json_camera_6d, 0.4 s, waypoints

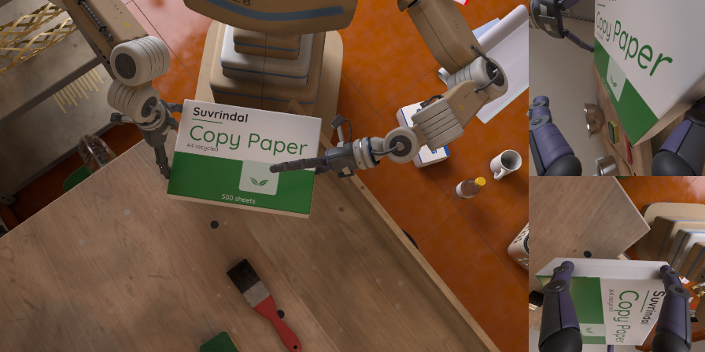R -192 -75 1128, 13 25 96, 15 -96 23, 126, tips 0 -73 147, 0 75 147. L 48 -8 1083, -90 22 39, 40 3 92, 126, tips 0 103 125, 0 -102 129. Camera 1323, 0 -23 -97
{"right": {"position": [-0.192, -0.075, 1.128], "rotation": [-0.981, -0.115, 0.159, 0.149, -0.962, 0.228], "gripper": 0.126, "thumb": [0.000, -0.073, 0.147], "index": [0.000, 0.075, 0.147]}, "left": {"position": [0.048, -0.008, 1.083], "rotation": [-0.189, -0.975, 0.119, 0.402, 0.034, 0.915], "gripper": 0.126, "thumb": [0.000, 0.103, 0.125], "index": [0.000, -0.102, 0.129]}}

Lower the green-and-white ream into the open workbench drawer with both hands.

{"right": {"position": [-0.133, -0.091, 1.119], "rotation": [-0.914, -0.310, 0.262, 0.371, -0.900, 0.227], "gripper": 0.126, "thumb": [0.000, -0.078, 0.145], "index": [0.000, 0.075, 0.146]}, "left": {"position": [0.063, 0.030, 1.051], "rotation": [-0.122, -0.979, 0.161, 0.298, 0.119, 0.947], "gripper": 0.126, "thumb": [0.000, 0.097, 0.129], "index": [0.000, -0.102, 0.129]}}
